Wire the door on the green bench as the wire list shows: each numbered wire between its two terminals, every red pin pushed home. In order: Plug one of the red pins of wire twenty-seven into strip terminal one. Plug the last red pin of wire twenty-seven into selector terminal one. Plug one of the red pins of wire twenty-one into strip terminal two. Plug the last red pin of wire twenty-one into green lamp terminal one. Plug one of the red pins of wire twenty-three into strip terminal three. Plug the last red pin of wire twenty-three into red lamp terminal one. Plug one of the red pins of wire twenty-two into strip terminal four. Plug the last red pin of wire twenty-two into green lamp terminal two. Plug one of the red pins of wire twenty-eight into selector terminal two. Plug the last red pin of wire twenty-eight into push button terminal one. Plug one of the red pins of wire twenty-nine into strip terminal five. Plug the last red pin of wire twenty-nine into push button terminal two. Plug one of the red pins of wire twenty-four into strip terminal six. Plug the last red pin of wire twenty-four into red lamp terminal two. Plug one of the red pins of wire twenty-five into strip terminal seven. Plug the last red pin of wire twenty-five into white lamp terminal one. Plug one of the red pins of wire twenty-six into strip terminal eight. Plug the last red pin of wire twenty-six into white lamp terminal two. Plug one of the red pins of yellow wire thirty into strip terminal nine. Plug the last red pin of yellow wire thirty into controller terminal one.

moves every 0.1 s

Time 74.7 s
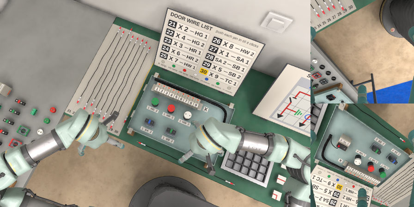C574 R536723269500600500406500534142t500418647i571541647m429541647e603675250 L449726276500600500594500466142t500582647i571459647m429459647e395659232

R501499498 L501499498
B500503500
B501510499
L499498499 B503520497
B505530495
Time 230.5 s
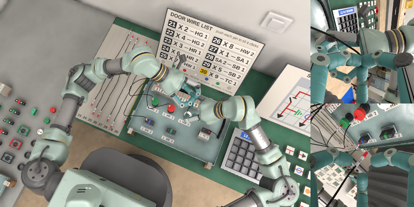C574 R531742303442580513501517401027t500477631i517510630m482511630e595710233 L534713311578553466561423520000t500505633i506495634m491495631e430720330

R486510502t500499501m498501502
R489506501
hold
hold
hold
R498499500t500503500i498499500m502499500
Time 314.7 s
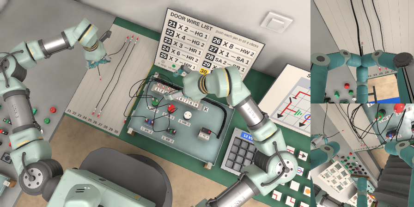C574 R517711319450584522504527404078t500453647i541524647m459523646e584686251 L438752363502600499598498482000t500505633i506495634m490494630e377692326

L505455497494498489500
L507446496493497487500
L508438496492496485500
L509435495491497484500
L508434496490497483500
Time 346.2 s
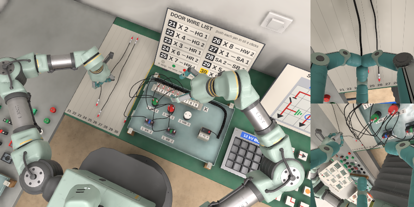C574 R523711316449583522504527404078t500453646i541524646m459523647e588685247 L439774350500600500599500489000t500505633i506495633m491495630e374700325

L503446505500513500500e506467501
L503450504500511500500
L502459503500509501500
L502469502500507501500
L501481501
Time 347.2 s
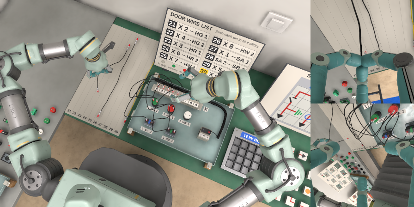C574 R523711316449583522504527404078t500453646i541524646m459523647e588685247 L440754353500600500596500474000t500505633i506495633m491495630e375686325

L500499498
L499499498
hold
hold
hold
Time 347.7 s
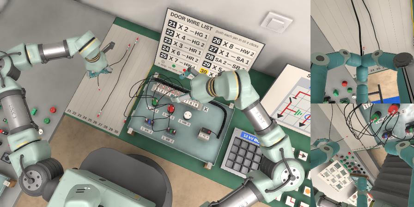C574 R523711316449583522504527404078t500453646i541524646m459523647e588685247 L440754352500600500596500474000t500505633i506495633m491495630e375686325

hold
hold
hold
L502486498498499497500
L504473498496498494500
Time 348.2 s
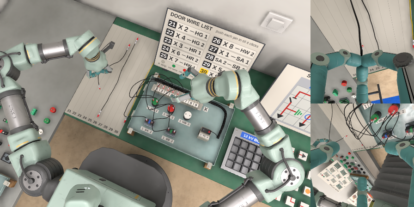C574 R523711316449583522504527404078t500453646i541524646m459523647e588685247 L440752352502600499597498474000t500505633i506495633m491495630e375686325

L506456498494497489500
L507447497492496487500
L508439497491495485500
L509436497490495485500
L509436497490496484500
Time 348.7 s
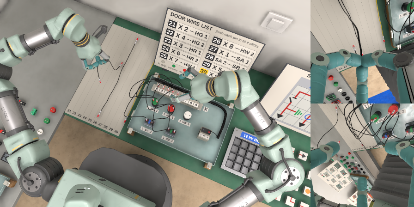C574 R523711316449583522504527404078t500453646i541524646m459523647e588685247 L444728351523597487595475483000t500505633i506495633m491495630e371680322

L509435496490496484500
L510436496490495484500
L511436494490495484500
L515438492490495485500
L519440489491495485500
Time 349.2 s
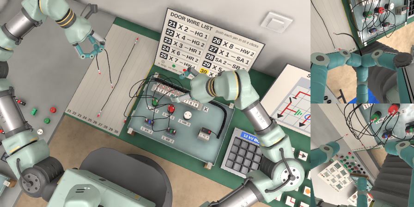C574 R523711316449583522504527404078t500453646i541524646m459523647e588685247 L450700349546585475587451495000t500505633i506495633m491495630e371675320

L526443485491496486500
L530447481492496487500
L536452477493497488500
L539458474494496489500e516491504
L543463471494497490500
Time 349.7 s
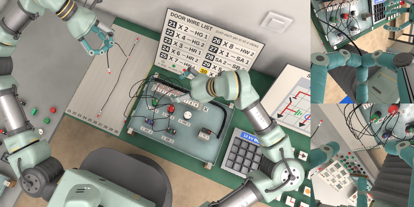C574 R523711316449583521504527404078t500453646i541524646m459523647e587685247 L465678341563572470576436506000t500505633i506495633m491495630e377670322

L545468469495497492500
L548471467495498493500
Rt500504499i496498499m504498499 L548473467496498493500
R498500500t500510493i490494490m511494490 L547474468496498493500
R496501501t500512490i489494489m511494489 L544475469496498493500
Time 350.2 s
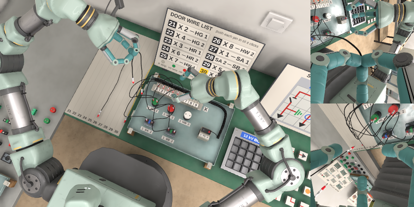C574 R523711317449583522504527404061t500460642i533519641m467519641e587685247 L486666327571563467569429513000t500505633i506495633m491495630e387666324

R493501501501500501500t500512488i490494489m510494488 L541478472496498494500
R493501501t500511496i494496499m506497499 L536480474497498494500
R493501501501500501500t500497502i499499497m501500497 L531482477497499495500
R493501501t500496501i499499498m501500498 L527484480498499496500
R493501502501500501500t500498497 L522487484498499496500
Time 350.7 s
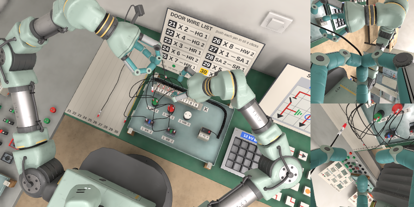C574 R520712318448583522504528404047t500466636i526515633m474515633e587686248 L501658317576556466563425518000t500505633i506495633m491495630e398663325

R493501502t500504496i499499499m501499499 L518490487
R493501502t500509496i489494494m511493494 L512492490499499498500
R493501501500500501500t500501500i500501500m500500499 L508494493
R493501501t500499500i503502501m497501501 L504496496
R493501501501500501500t500498500 L501498497500500499500
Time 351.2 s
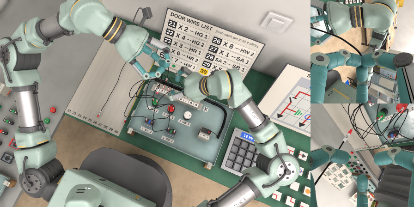C574 R517713319447582523503529404041t500470633i524514632m475514632e586687250 L506655314577554466561424520000t500505633i506495633m491495630e402662325

R493501502501500501500 L500498498
R493502502
hold
hold
hold
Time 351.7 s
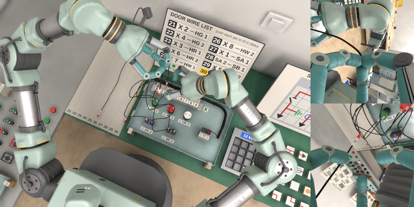C574 R515714320446581523503529404044t500470633i526515632m474514633e585688251 L506655314578553466561423520000t500505633i506495633m491495630e402662325

hold
hold
hold
R499498498
hold
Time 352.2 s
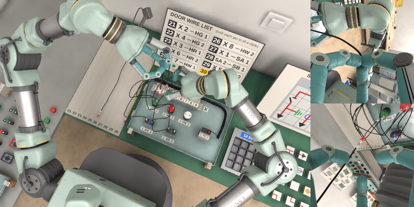C574 R515714320446581523503529404044t500470633i526515632m474514633e585688251 L506655314578553466561423520000t500505633i506495633m491495630e402662325

hold
hold
hold
hold
hold
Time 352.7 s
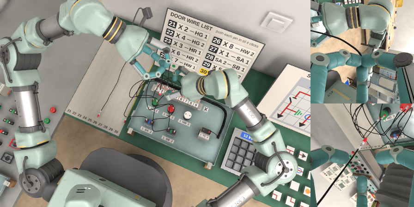C574 R515714320446581523503529404044t500470633i526515632m474514633e585688251 L506655314578553466561423520000t500505633i506495633m491495630e402662325

hold
hold
hold
hold
hold
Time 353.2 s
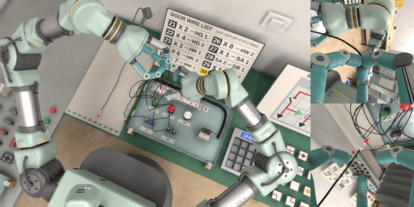C574 R515714320446581523503529404044t500470633i526515632m474514633e585688251 L506655314578553466561423520000t500505633i506495633m491495630e402662325

hold
hold
hold
hold
hold
R496510501501500501500t500504500i498499500m502499500
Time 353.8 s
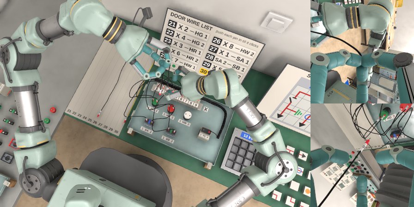C574 R515714320446581523503529404044t500470633i526515632m474514633e585688251 L506655314578553466561423520000t500505633i506495633m491495630e402662325

R492520504502500502500t500505500i496498500m504498500
R489526506m504498500
R487523506502500501500t500504498i494496497m506497497
R486519506t500501500i499499500m501500500
R485515505t500505497i492495496m508496496
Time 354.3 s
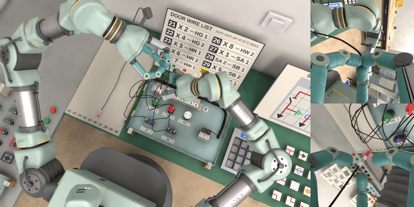C574 R511724322445580525503531405031t500476632i521512631m479512631e584695253 L506655314578553466561423520000t500505633i506495633m491495630e402662325

R489509503t500498501i501501501m499501501
R494503501t500498502i502501502
Rt500497502
Rm498501501
hold
Rt500503500i498499500m502499501
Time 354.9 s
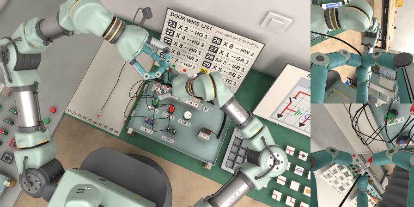C574 R508726324445580525502532405033t500475633i521512633m479512632e583696255 L506655314578553466561423520000t500505633i506495633m491495630e402662325

R500499497t500506498i494497497m505497498
R500500496t500504500i497498500m502499500
R500500496t500504500i496498500m504498500
Ri497498501m503498501
Rt500503500i496498500
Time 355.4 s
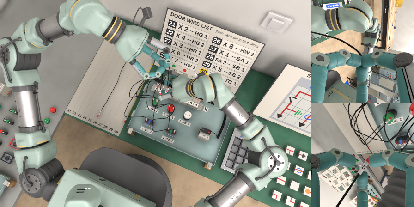C574 R508726323445580525502532405022t500481632i516509632m483510632e583696255 L506655314578553466561423520000t500505633i506495633m491495630e402662325

Rt500503500i496498500m504498500
Rt500504500i496498500m504498500
Rt500504500i496498500m504498500
Rt500504500i496498500m504497500
Rt500504500i496497500m504497500
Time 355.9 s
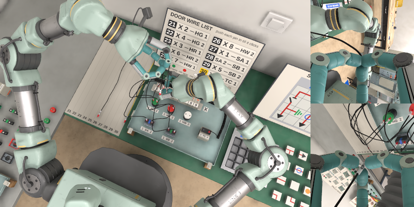C574 R508726323445580525502532405010t500487632i511506632m488507633e583696255 L506655314578553466561423520000t500505633i506495633m491495630e402662325

Rt500504500i496497500m504497500
Rt500504500i496497500m504498500
Rt500499500i496498500m500500499
Rt500504497i495497496m506496495
Rt500511491i487493487m515491486
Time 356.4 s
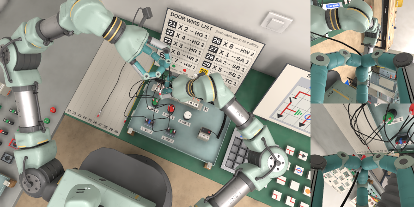C574 R508726323445580525502532405002t500489633i506503633m491505632e583696255 L506655314578553466561423520000t500505633i506495633m491495630e402662325

Rt500517487i481490480m521488480
Rt500513491i485492486m517490485
R501500499500500499500t500512491 L500501499
R510504501498500496500m516489485 L502510504e500505502
R520509504496501491500 L504521509
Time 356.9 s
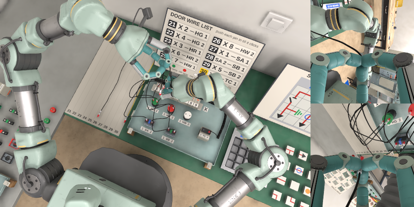C574 R509727323446580525503531405000t500491632i505503632m492505632e583696255 L506656314578553466561423519000t500505633i506495633m491495630e402662325

R528514507494501488500 L505530513
R531516508494500486500 L506534515
R532517508493500485500 L506536515
R532518507493500485500 L506537515
R530520507493500485500 L505539514
